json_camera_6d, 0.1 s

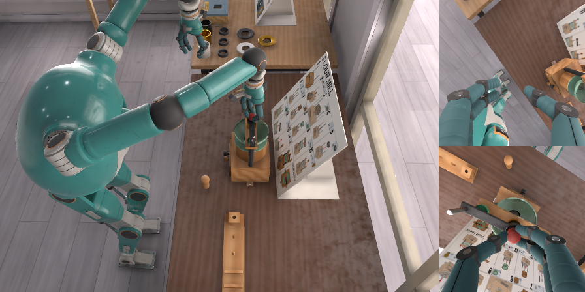R 110 -100 1276, 4 62 78, -47 -68 57, 10, tips 0 -13 144, 12 14 145, -12 13 145. L -94 -342 1381, 3 62 78, 78 48 -41, 39, tips 0 29 145, 12 -28 146, -12 -28 146. Base. Camera 1221, -3 -62 -79
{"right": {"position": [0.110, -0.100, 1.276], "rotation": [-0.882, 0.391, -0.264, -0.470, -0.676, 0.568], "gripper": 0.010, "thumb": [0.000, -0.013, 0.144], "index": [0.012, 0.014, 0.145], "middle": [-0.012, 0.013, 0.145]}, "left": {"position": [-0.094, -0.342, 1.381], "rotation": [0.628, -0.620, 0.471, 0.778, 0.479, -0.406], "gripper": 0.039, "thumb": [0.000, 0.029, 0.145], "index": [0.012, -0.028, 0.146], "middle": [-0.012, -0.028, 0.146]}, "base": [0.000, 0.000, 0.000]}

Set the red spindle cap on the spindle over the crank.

{"right": {"position": [0.111, -0.101, 1.276], "rotation": [-0.882, 0.391, -0.264, -0.470, -0.675, 0.569], "gripper": 0.000, "thumb": [0.000, 0.009, 0.132], "index": [0.012, -0.004, 0.138], "middle": [-0.012, -0.004, 0.138]}, "left": {"position": [-0.094, -0.342, 1.381], "rotation": [0.628, -0.620, 0.471, 0.778, 0.479, -0.406], "gripper": 0.039, "thumb": [0.000, 0.029, 0.145], "index": [0.012, -0.028, 0.146], "middle": [-0.012, -0.027, 0.146]}, "base": [0.000, 0.000, 0.000]}
